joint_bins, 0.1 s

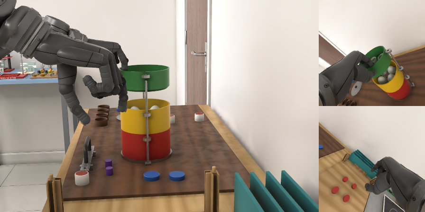R joints 133 69 -91 109 84 -70 33, 522 -304 301, 25 4 -97, 95 17 26, 28, tips 15 17 124, 15 77 126, 7 44 74, -10 40 66, -22 39 59. L joints 140 51 -111 121 55 -87 92, 542 249 264, 40 15 -90, -83 -36 -43, 0, tips 15 -41 123, 23 -53 125, 6 -54 125, -10 -42 56, -22 -42 51. Torso joints 186. Base. Camera 561 -924 456, 8 97 -24, 100 -8 -2

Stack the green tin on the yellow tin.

128 128 128 128 128 128 128 76 128 128 128 128 128 128 128 128 128 128 128 128 128 128 128 127 128 128 128 127 128 129 0 128 128 128 128 128 128 128 128 128 128 128 128 128 128 128 128 128 128 128
